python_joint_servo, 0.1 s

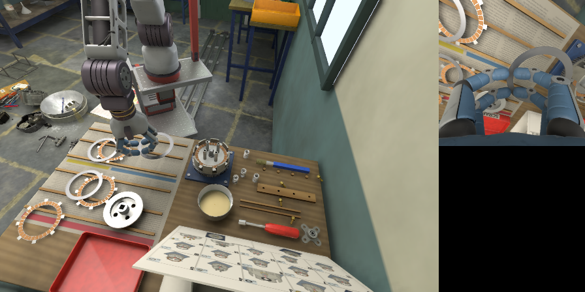R joints 24 28 110 4 43 -108, 766 -196 106, 2 5 -100, 16 99 5, 6, tips 19 -11 130, 18 11 130, -18 10 131, -18 -10 130. Torso joints 391. Camera 1223 -175 626, -56 31 -77, 43 90 5
arm.servo_j([0.414, 0.485, 1.916, 0.075, 0.746, -1.883])
arm.gripper.move(0.006)
arm.move_thumb(0.019, -0.011, 0.130)
arm.move_index(0.018, 0.011, 0.130)
arm.move_middle(-0.018, 0.010, 0.131)
arm.move_ring(-0.018, -0.010, 0.130)
torso.move(0.391)

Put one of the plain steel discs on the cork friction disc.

arm.servo_j([0.330, 0.484, 1.893, 0.089, 0.774, -1.868])
arm.gripper.move(0.000)
arm.move_thumb(0.018, -0.009, 0.129)
arm.move_index(0.018, 0.006, 0.128)
arm.move_middle(-0.018, 0.005, 0.128)
arm.move_ring(-0.018, -0.004, 0.128)
